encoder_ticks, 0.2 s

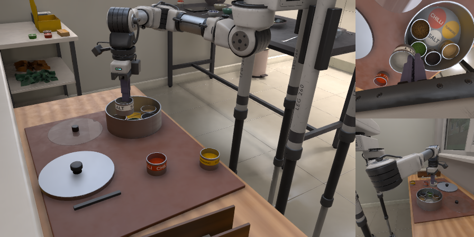R joints 67 92 -79 123 -83 98 -93, 639 -39 143, 1 0 -100, -51 -86 0, 2. Torso joints 631. Base. Camera 857 804 534, -37 -80 -48, -91 41 1
2808,3095,1149,3445,1107,3163,995,2,631,0,0,2048

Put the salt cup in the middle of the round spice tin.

2914,3113,1140,3483,1127,3141,872,0,632,0,0,2048
